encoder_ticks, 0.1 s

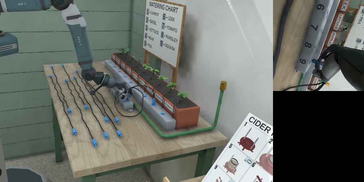R joints 58 72 96 -56 -72, 383 -570 878, -13 -87 -47, 99 -15 0, 1, tips 18 34 106, 18 57 107, 7 43 64. Torso joints 771. Base. Camera -662 -1162 1427, 81 43 -39, 49 -87 6
2708,2866,3135,1415,1229,1,18,34,106,18,57,107,7,43,64,771,0,0,2048

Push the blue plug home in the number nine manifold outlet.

2707,2876,3132,1399,1222,0,20,55,94,22,38,94,7,44,64,771,0,0,2048
